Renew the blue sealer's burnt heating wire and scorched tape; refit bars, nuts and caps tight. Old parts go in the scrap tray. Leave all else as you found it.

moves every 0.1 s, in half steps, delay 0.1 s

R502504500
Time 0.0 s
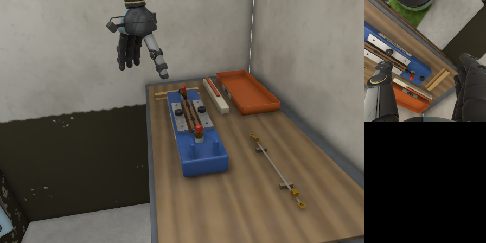C531 R465562443500600500430500572152t500408676i530590678m500590678r470590678e424425362

R497504504i500503499r500503499
Ri500513494r500513494
Ri500520490r500520490
Ri500527483r500527483
Ri500521485r500521485
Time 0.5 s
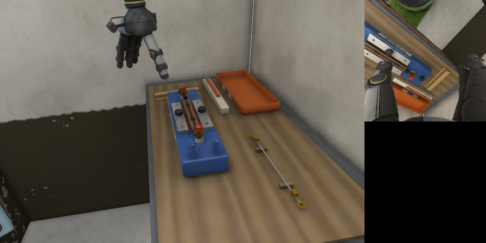C531 R464562443500600500430500571152t500407676i530611668m500590678r470611668e424425362

Ri500513490r500513490
R504502501i500507494r500507494
hold
R504504501
R515510505500496500500t500504500m500496500
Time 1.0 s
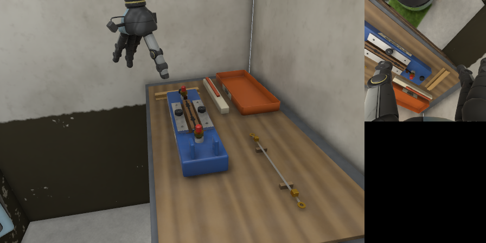C531 R464562443500600500430500571152t500407676i530625657m500590678r470625657e424425362

R533518511500488500500t500507500m500493500
R559528524500474500500t500510500m500491500
R582538532500464500500t500510499m500490499
R595544536500458500500t500509499m500490499
R597546536500458500500t500508500m500490500
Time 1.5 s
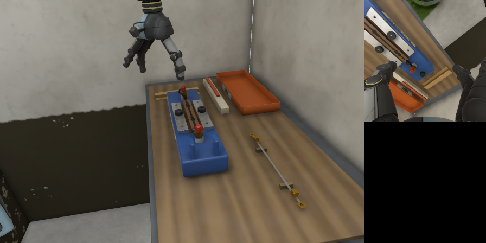C531 R481569449500600499414500552131t500421676i530625657m500575678r470625657e437434369

R582538532500464498500t500507500m500490500
R559530524502476498500t500506500m500489500
R534518514502486498500t500507500m500489500
Rt500507500m500489500
Rt500508499m500489500
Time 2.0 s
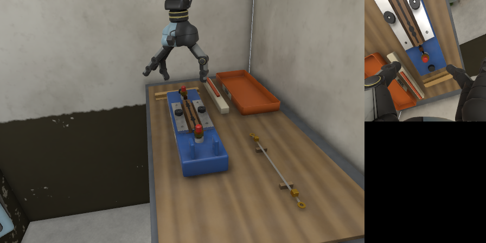C531 R494575454500600500406500533105t500430676i530625657m500559678r470625657e448442373

Rt500509499m500489500
Rt500509500m500489500
Rt500509500m500489500
R502504502t500509500m500489500
R503506505t500509500m500488500
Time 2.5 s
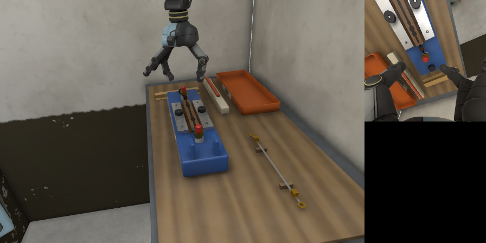C531 R494575454500600500406500533076t500443676i530625657m500542678r470625657e447442373

Rt500509500m500488500
Rt500510500m500488500
Rt500511500m500489500
Rt500512500m500495500
Rt500512500m500495500
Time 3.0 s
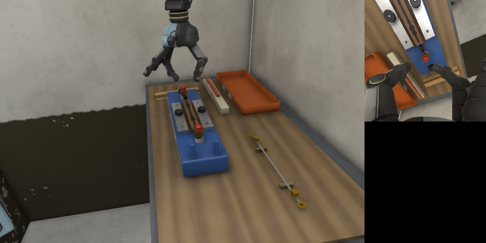C531 R494576454500600500406500533046t500457676i530625657m500526678r470625657e448442373

Rt500512500
Rt500512500m500498500
Rt500502499m500496499
Rt500511497i500495504m500482494r500495504
Rt500502500i500500501m500501500r500500501
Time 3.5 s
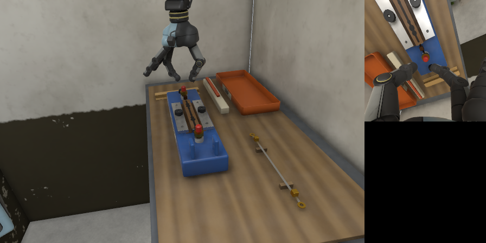C531 R494576454500600500406500533025t500470675i530624658m500518676r470624658e448442373

R500506500t500503501i500501499m500505502r500501499
R500508498m500510503
R500510498t500502501m500504501
Rt500502500
R500508500
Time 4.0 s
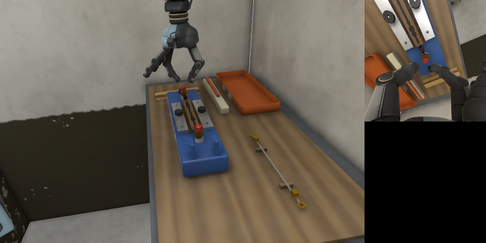C531 R494577453500600500406500533026t500474676i530624657m500523678r470624657e448442373

R500508498
R500510498
R502512500
R502520500
R502530500
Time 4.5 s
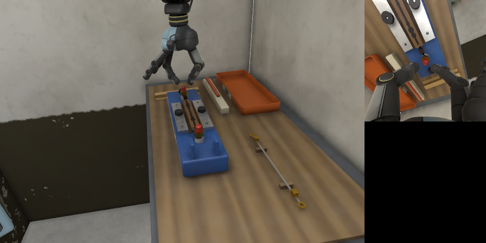C531 R494579453500600500406500533026t500474676i530624657m500523678r470624657e448443374

R502534500
R502530502
R500518502
hold
hold
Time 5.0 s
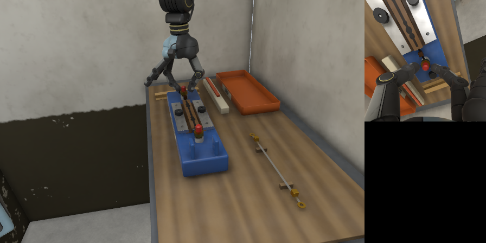C531 R494584453500600500406500533026t500474676i530624657m500523678r470624657e450445375

hold
Rt500502500m500498500
Rt500505500m500495500
Rt500505500
Rt500505500m500495500
Rt500505500m500495500
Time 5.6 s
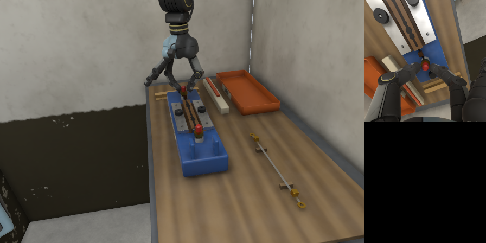C531 R494584453500600500406500533016t500479676i530624657m500519678r470624657e450445375

Rt500505500m500495500
Rt500502500m500500499
Rt500508497i500498502m500486494r500498502
Rt500520490i500494505m500468483r500494505
Rt500530483i500493506m500454471r500493506
Rt500531483i500492506m500454471r500492506
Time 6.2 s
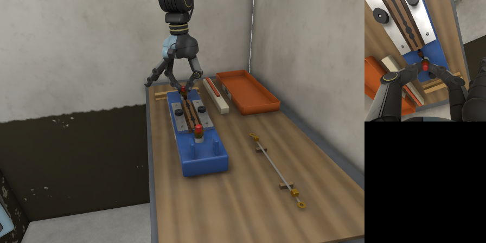C531 R494584453500600500406500533009t500483675i530620661m500515677r470620661e450445375

Ri500492506m500454471r500492506
Ri500492506r500492506
Ri500492505r500492505
Ri500492505r500492505
Ri500492505r500492505
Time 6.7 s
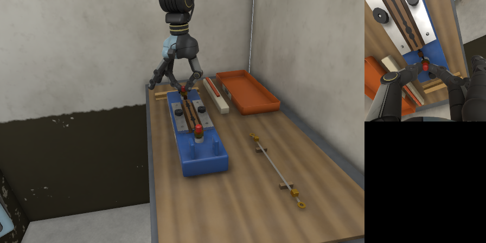C531 R494584453500600500406500533009t500483675i530607670m500515677r470607670e450445375

Ri500492505r500492505
R502498500i500492504r500492504
R502496500
R502494502i500495502r500495502
R502490502
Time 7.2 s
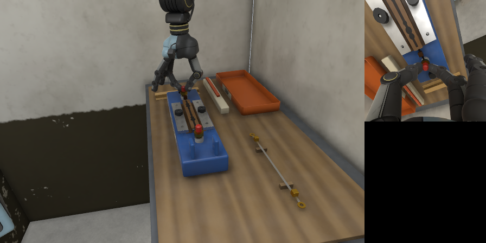C531 R494584453500600500406500533009t500483675i530597675m500515677r470597675e450445375

R502488502
R502486500
R502492500
R502492502
hold
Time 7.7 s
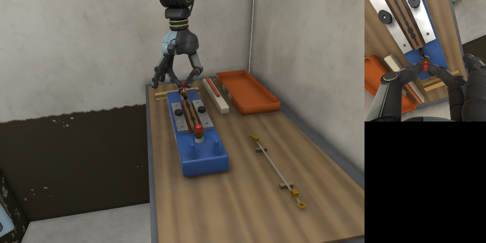C531 R494580452500600500406500533008t500484675i530596676m500515677r470596676e449443374

hold
hold
hold
R503482494t500528485i500498501m500457473r500498501
R503466480500498500500t500523489m500463480
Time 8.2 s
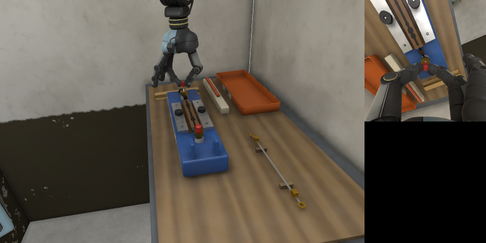C531 R494579452500600500406500533008t500484675i530595676m500515677r470595676e448442373

R508472440500496500500t500517492i500497501m500471485r500497501
R510492400498494502500t500513495i500498501m500476490r500498501
R514502379498492502500t500511496i500499500m500480492r500499500
R515502375500490500500t500510496i500501500m500482492r500501500e476450423
R513504374500490500500t500509496m500484493
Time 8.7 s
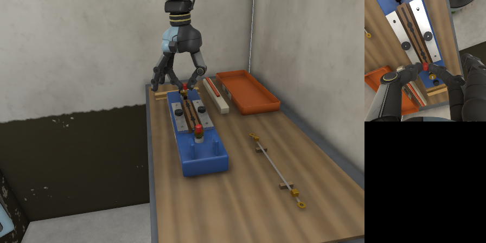C531 R496575427501600500404500527010t500483675i530593677m500516678r470593677e445432357

R512504376500492502500t500508497m500485494
R515504375498492502500m500486494
R515502375498492500500m500487495
R513502374498492500500t500507497
R513502374498492502500
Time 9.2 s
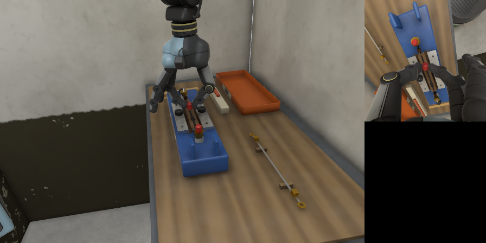C531 R499575393501600501402501520010t500482675i530594677m500516678r470594677e441424339

R515504375498492502500m500488495
R514506377498492500500
R512518380498492500500t500507498
R512538390498494500500
R511576423498496502500
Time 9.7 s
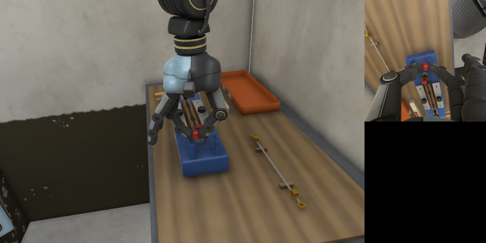C531 R501578361500600500401500512011t500482675i530594677m500516678r470594677e440421325

R505606458
R502614486498498500500e571540524
R502600498e560538530
R500568502e537528522
R501540504e516514511
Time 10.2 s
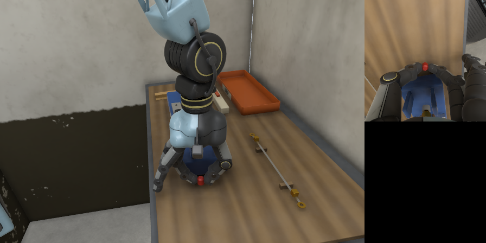C531 R502603355500600500401500511011t500481676i530594677m500516678r470594677e458432330

R502518502e502500502
Re494494497
hold
hold
Rt500504499m500494498
Rt500501500m500499500
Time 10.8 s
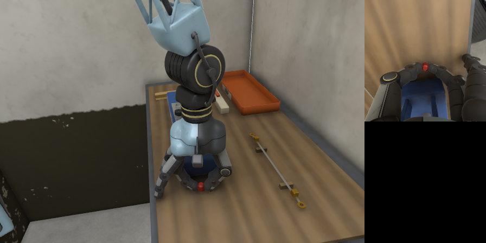C531 R502605355500600500401500511011t500481676i530594677m500516678r470594677e460433332

Rt500499500m500501500
hold
Rt500499500m500500499
Rt500498500m500501500
Rt500494500i500502499m500505500r500502499
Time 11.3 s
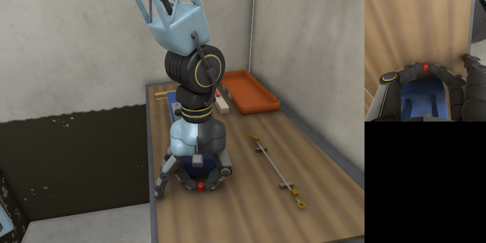C531 R502605355500600500401500511015t500480676i530594677m500518678r470594677e460433332

Rt500493500i500516491m500506500r500516491
Rt500495500i500519489m500504500r500519489
Rt500498500i500520488r500520488
Rt500501500i500516489r500516489
Rt500501500i500511492r500511492
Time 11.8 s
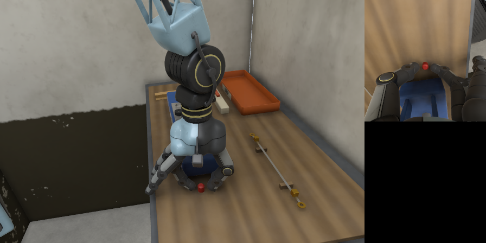C531 R502605355500600500401500511026t500474676i530618663m500523678r470618663e460433332

R502494502i500506495r500506495
R502478502i500503497r500503497
R500452502
R500424500
R501404504
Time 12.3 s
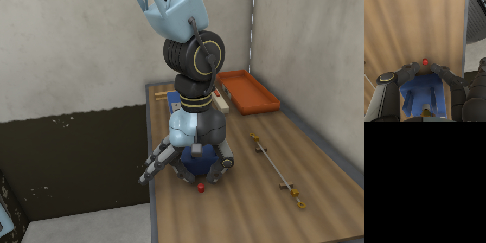C531 R502594355501600500401501511025t500475676i530624658m500523678r470624658e452427328

R502394514
R505414543
R506452584500498502500
R510486613
R509500617500498502500
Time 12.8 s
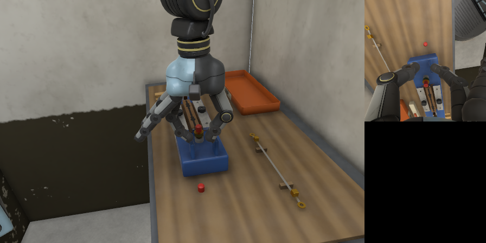C531 R503576370500600500401500510025t500475676i530624657m500523678r470624657e441422329

R506502598
R505502570e497504528
R503502541
R501502518
hold
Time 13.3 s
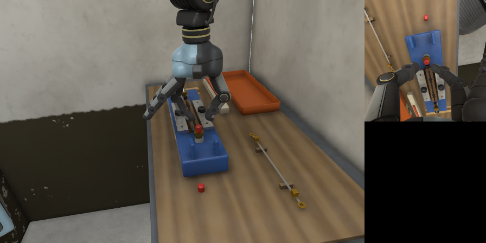C531 R504576386500600499400500510025t500475676i530624657m500523678r470624657e444425336

hold
R498514500
R494526499
R494534499
R498532502500498500500
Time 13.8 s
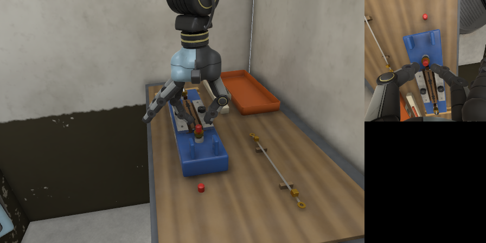C531 R503580385500600500400500510025t500475676i530624657m500523678r470624657e446426337

R502528502
R502524502
R502516500
R502508500
hold
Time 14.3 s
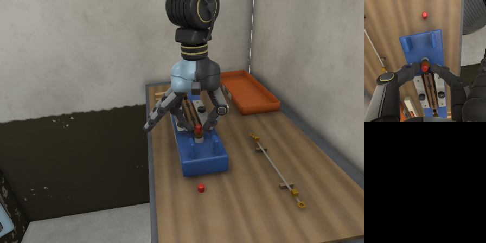C531 R503584385500600500400500509025t500475676i530624657m500523678r470624657e449427339

hold
Rt500502500m500498500
Rt500505500m500495500
Rt500505500m500495500
Rt500505500m500495500
Rt500505500m500495500
Rt500505500m500495500
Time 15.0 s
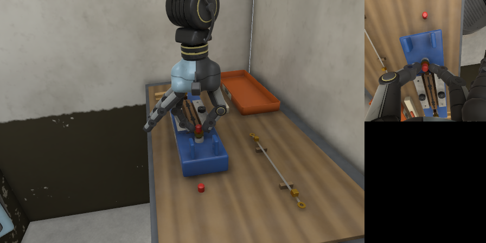C531 R503584385500600500400500509014t500480676i530624657m500517678r470624657e449427339

Rt500506498m500491497
Rt500517492i500494505m500473487r500494505
Rt500528485i500493506m500458474r500493506
Rt500531482i500492506m500454469r500492506
Rt500532482i500492506m500453469r500492506
Rt500531483i500492506r500492506
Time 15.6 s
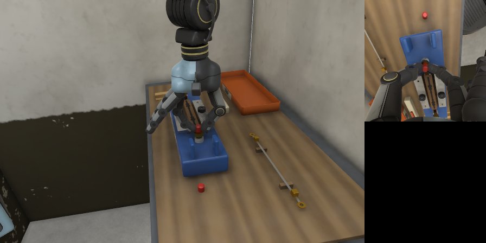C531 R503584385500600500400500509009t500483675i530616664m500515678r470616664e449428339

Ri500492505r500492505
Ri500492505r500492505
Ri500492505r500492505
Ri500492505r500492505
Ri500492504r500492504
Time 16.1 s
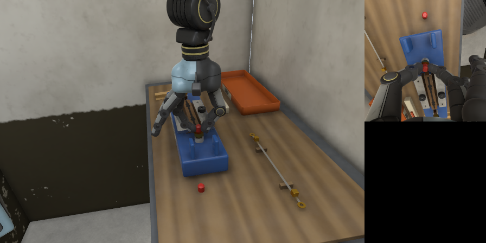C531 R503584385499600500400499509008t500483675i530604672m500515678r470604672e449428339

R499498504
R499496504i500495502r500495502
R499494504
R499490504
R502488502
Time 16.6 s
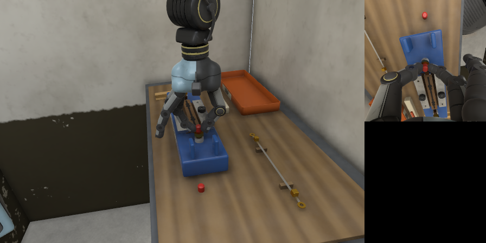C531 R503584385499600500400500509008t500483675i530596676m500515678r470596676e448427338

R500486502
R502490502t500529485i500498501m500455472r500498501
R502490502t500523489i500495502m500462478r500495502
Rt500518492i500492503m500469484r500492503
R502500502t500513495i500495502m500476489r500495502
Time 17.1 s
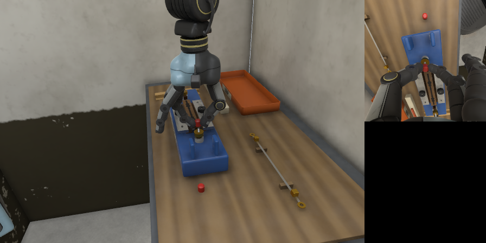C531 R503580385500600500400500509009t500483675i530591677m500515678r470591677e446426337

Ri500500501r500500501
Ri500503499r500503499
R500500500t500513495i500503499m500479490r500503499
R504490490t500510496i500502499m500483493r500502499
R508480475t500508497i500502499m500486494r500502499
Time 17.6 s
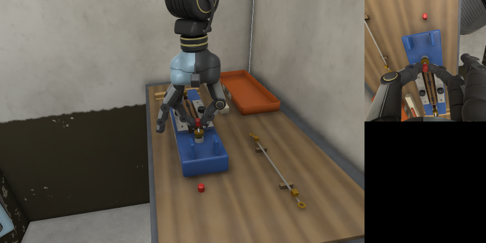C531 R503579385500600500400500509010t500482675i530592677m500515678r470592677e445425336

R516484440500502500500t500507498m500488495
R524496407500504500500t500506498m500490496
R529502387t500505498i500501499m500491496r500501499
R529506383500502500500i500502499m500491497r500502499
R527518387i500504498r500504498
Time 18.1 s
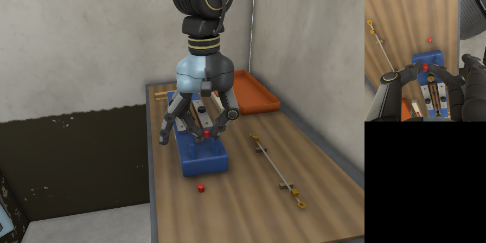C531 R508577361500600500401500511011t500482676i530594676m500516678r470594676e443422325

R525538397498502500500i500503499m500490496r500503499
R520574428t500506498i500501500m500489496r500501500
R512602463t500507498i500499501m500488495r500499501
R504606488i500498501m500487495r500498501
R500590498t500508497m500486494e554536519
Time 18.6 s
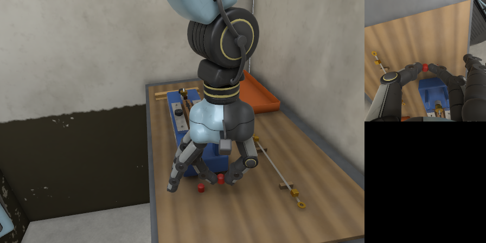C531 R512596344500600500401500511011t500482676i530596676m500516678r470596676e457430321

R500562502e532524517
R501538504i500499500m500487495r500499500
R501516504
R500506502t500505498m500491496
Rt500503499i500504498m500494498r500504498
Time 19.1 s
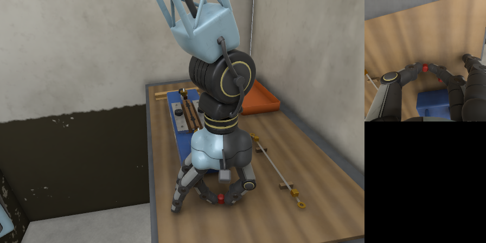C531 R512604344500600500401500512011t500482676i530594676m500516678r470594676e464434324

Ri500507497r500507497
Rt500503499m500495498
Rt500501500i500499500m500498500r500499500
Rt500499500i500494502m500500499r500494502
Ri500495502m500500499r500495502
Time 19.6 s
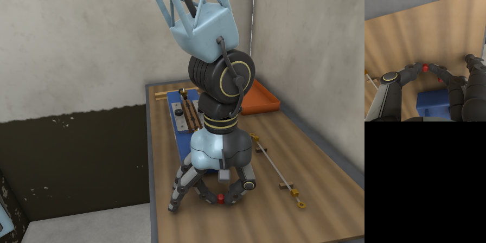C531 R512604344500600500401500512013t500481676i530597675m500517679r470597675e463434324

Rt500499500m500500499
Rt500499500m500501500
Rt500497499m500503500
Rt500494499i500510495m500506500r500510495
Rt500495500i500519489m500505500r500519489
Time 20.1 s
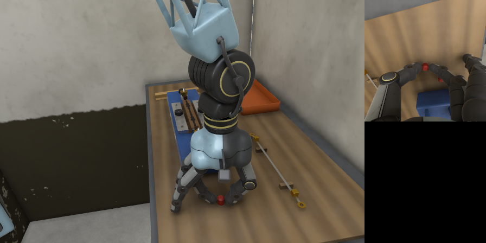C531 R512604344500600500401500512019t500478676i530597675m500520678r470597675e463434324

Rt500497500i500520488m500503500r500520488
Ri500517488r500517488
Ri500512491r500512491
R502500502i500507495r500507495
R502484502i500504497r500504497
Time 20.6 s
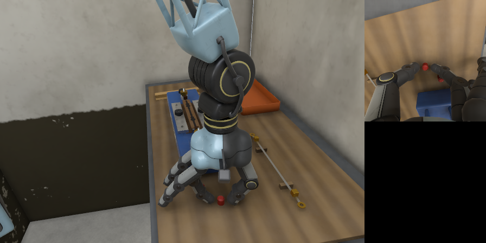C531 R512604344500600500401500512025t500475676i530622659m500523678r470622659e463434324

R502460502i500502498r500502498
R500426502500502500500
R499402506500504500500
R494396523500518502500
R488410547500534502500
